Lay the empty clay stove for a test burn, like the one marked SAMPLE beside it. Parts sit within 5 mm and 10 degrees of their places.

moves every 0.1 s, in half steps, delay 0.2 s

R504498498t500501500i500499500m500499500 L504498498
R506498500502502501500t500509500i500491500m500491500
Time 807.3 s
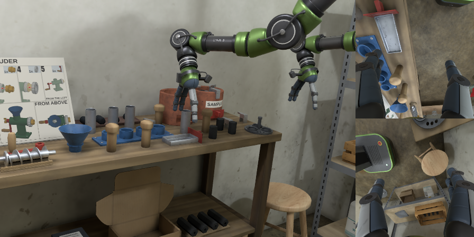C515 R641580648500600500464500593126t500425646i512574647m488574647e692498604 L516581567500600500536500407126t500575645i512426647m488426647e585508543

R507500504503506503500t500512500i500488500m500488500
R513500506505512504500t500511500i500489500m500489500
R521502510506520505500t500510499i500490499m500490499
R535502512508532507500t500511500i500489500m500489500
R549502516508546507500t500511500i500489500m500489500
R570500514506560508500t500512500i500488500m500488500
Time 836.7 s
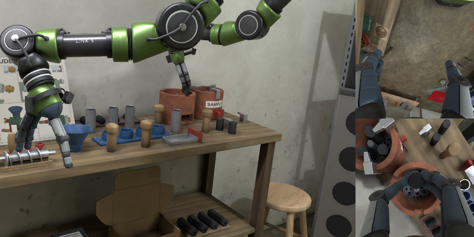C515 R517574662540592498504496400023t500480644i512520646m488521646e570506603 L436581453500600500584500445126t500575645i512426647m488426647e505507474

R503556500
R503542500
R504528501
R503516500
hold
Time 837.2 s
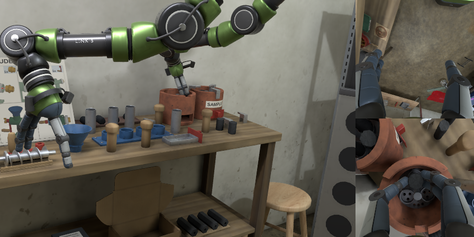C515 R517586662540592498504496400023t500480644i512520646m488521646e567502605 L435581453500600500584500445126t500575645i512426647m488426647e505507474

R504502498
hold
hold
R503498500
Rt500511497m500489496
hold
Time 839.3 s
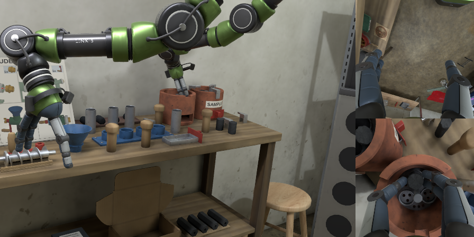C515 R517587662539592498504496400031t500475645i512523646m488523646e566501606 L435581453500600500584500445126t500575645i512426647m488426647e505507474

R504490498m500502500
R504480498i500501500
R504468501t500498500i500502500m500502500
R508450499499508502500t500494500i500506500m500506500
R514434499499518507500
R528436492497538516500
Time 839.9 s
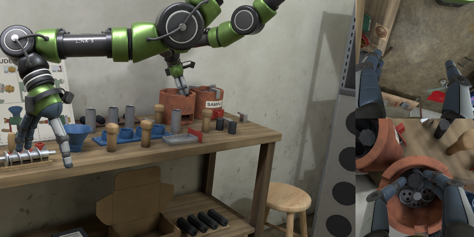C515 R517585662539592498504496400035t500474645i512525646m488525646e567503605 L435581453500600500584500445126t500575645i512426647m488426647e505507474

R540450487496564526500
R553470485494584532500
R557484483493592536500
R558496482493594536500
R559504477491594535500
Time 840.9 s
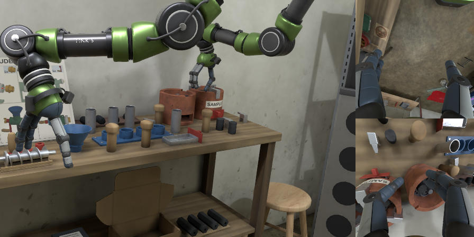C515 R534574654481596478419472449046t500468645i512531647m488531646e595520599 L436581453500600500584500445126t500575645i512426647m488426647e505507474

R556532466482596524500
R554534465479596518500
R553534464474596515500
R553534461469596508500
R552532458465594504500
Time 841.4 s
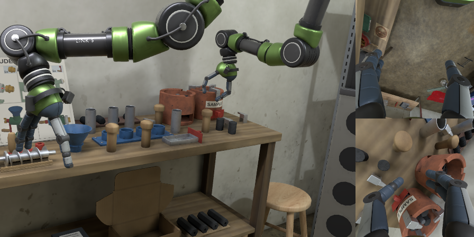C515 R545580647451587494414453519046t500468645i512531647m488531646e612526586 L436581453500600500584500445126t500575645i512426647m488426647e505507474

R552530458462592501500
R554530457459592499500
R552530458457590497500
R552532458457588494500
R548530463460578494500
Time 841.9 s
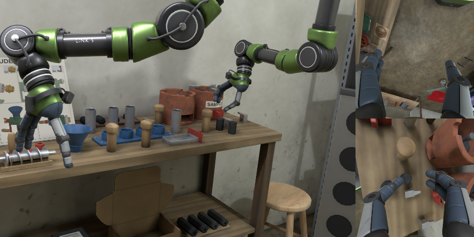C515 R557588637450586510460467586046t500468645i512531647m488531646e624527572 L435581453500600500584500445126t500575645i512426647m488426647e505507474

R542526467464566493500
R531520477473548495500
R522514484481534497500
R514508493491520498500
R507504498496508499500
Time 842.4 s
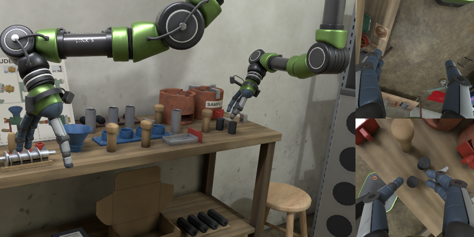C515 R566594629459591510507492599046t500468645i512531647m488531646e627527565 L436581453500600500584500445126t500575645i512426647m488426647e505507474

hold
R503500500
hold
hold
R503504500
R504514501
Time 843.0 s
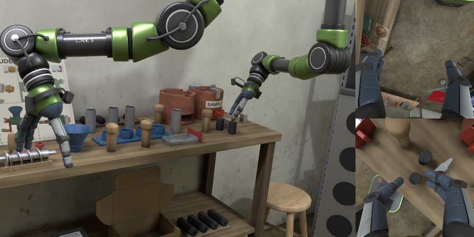C515 R567595629460591509515497599046t500468645i512531647m488531646e627527564 L435581453500600500584500445126t500575645i512426647m488426647e505507474

R503526503
R503538503i500499500
R503540500t500509500i500491500m500492500
R503534500t500511500i500488500m500489500
R503520500t500511500i500489500m500489500
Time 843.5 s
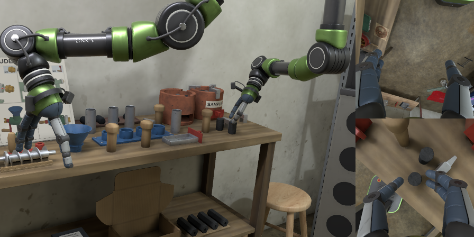C515 R568601629460591509515497599043t500469645i512529647m488530646e626527565 L436581453500600500584500445126t500575645i512426647m488426647e505507474

Rt500501500i500498500m500499500
Rt500506498i500495498m500496499
Rt500511496i500491497m500493498
Rt500514495i500489496m500490497
R502500501
Rt500513496i500488497m500490497
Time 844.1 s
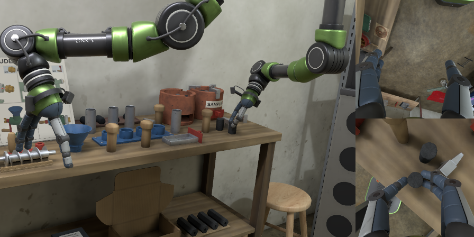C515 R568604629460591509515497599025t500478645i512521646m488521646e626527565 L436581453500600500584500445126t500575645i512426647m488426647e505507474

hold
R503492500
R503482500
R499458502500502500500
R495432503498506499500
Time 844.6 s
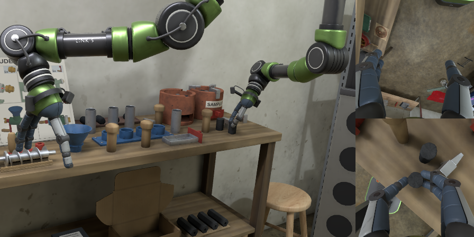C515 R568603629460591509515497599024t500479644i512520646m488520646e626527565 L436581453500600500584500445126t500575645i512426647m488426647e505507474

R477408514497514497500
R450396530495524496500
R423396549497532497500
R401402562498538499500
R389414570499542502500
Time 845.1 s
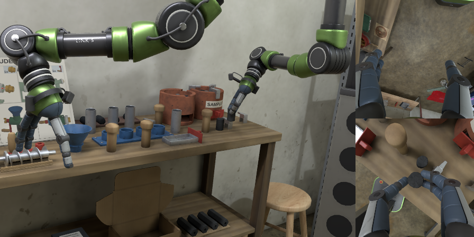C515 R564588631463592511523497597024t500479644i512520647m488520646e627527565 L436581453500600500584500445126t500575645i512426647m488426647e505507474

R383420573500544503500
R380430573500546503500
R376442575502546501500
R373466575500548500500
R369488574502550501500
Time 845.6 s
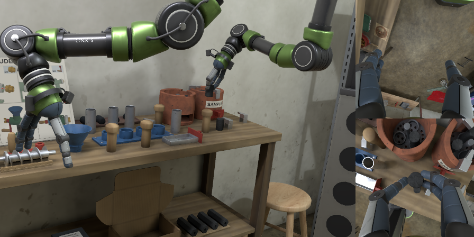C515 R539569647469592522552498585024t500479644i512520647m488520646e617527581 L435581453500600500584500445126t500575645i512426647m488426647e505507474

R380506568502546501500
R396514558503540500500
R425514543503530500500
R451512529503522500500
R476508516
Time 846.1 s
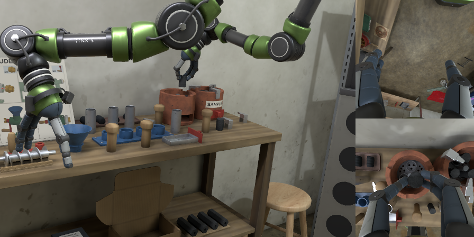C515 R511566663479593531579497562024t500479644i512520647m488520646e599522596 L435581453500600500584500445126t500575645i512426647m488426647e505507474

hold
R502500501502502501500
hold
R504500501
hold
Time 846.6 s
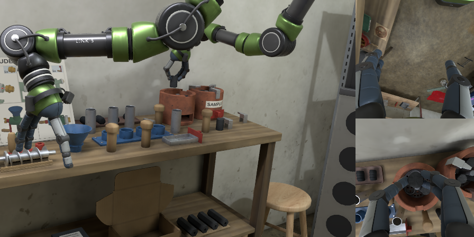C515 R504567667482592534584496553024t500479644i512520647m488520646e594519600 L436581453500600500584500445126t500575645i512426647m488426647e505507474

hold
hold
R504500501
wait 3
R504506501
R504518501
R506538500
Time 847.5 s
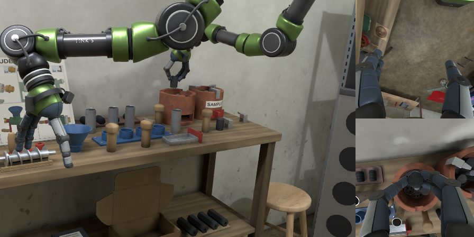C515 R504568667482592535585496553024t500479644i512520647m488520646e594519599 L435581453500600500584500445126t500575645i512426647m488426647e505507474

R504554498
R503564500
R503566500
R503556500
R503544500
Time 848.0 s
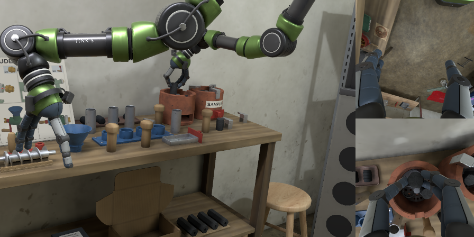C515 R505577667482592535585496553024t500479644i512520647m488520646e594519599 L435581453500600500584500445126t500575645i512426647m488426647e505507474

R503530500
R503520500t500512496i500488495
R503510500
hold
hold
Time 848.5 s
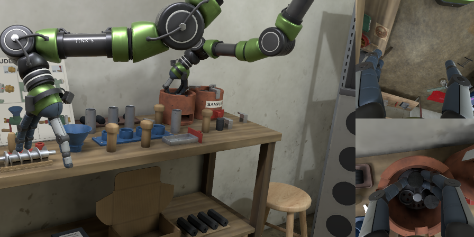C515 R505587667482592534585496553024t500479644i512520646m488520646e593519600 L435581453500600500584500445126t500575645i512426647m488426647e505507474

Rt500509498i500491498m500492498
Rt500503499i500497499m500497499
Rt500499500i500501500m500501500
Rt500498500i500502500m500502500
Rt500498500i500502500m500503500
Rm500502500
Rm500501500
Ri500501500
R503496500t500499500i500502500m500501500
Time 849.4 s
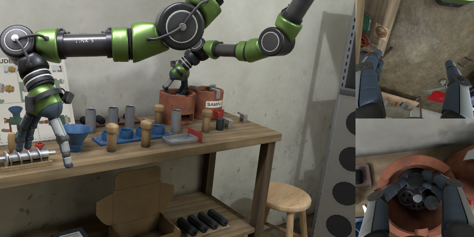C515 R505587667482592535585496553030t500476645i512523646m488523646e593519600 L435581453500600500584500445126t500575645i512426647m488426647e505507474

R503488500t500498500
R503478500t500498501
R503458500m500501501
R507442498497502500500t500495501i500505501m500505501
R528432490487516497500t500494500i500506500m500507500
R557434478474532493500
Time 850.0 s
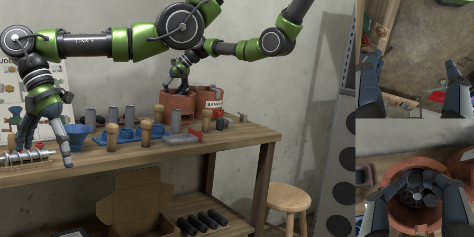C515 R505582667482592535585496553034t500474646i512525646m488525646e594519599 L435581453500600500584500445126t500575645i512426647m488426647e505507474

R589448461461550493500m500503500
R611466448453564493500
R626488440447570494500
R626504437444572497500
R622530439445572500500
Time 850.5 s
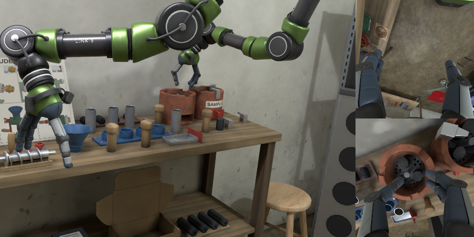C515 R518571660493598518596502529045t500468645i512530646m488531647e601522595 L435581453500600500584500445126t500575645i512426647m488426647e505507474

R614554443446570501500
R601578450452566500500
R586590459458558503500
R569586467465550504500
R553572472475540505500
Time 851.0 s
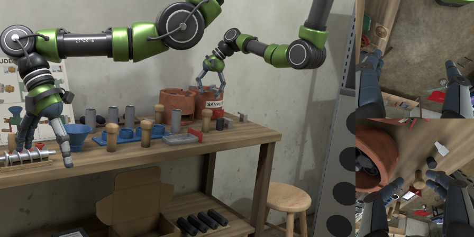C515 R544579646492598480596502473046t500468645i512531646m488531647e616527583 L436581453500600500584500445126t500575645i512426647m488426647e505507474

R538552480482528503500
R526534488490516502500
R514516496494508500500
R507506498
hold
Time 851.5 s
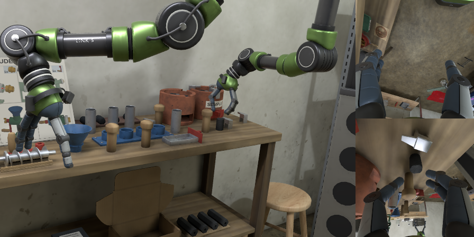C515 R555594640481592465585497447046t500468645i512531646m488531647e622527576 L436581453500600500584500445126t500575645i512426647m488426647e505507474

hold
hold
hold
R500498500
hold
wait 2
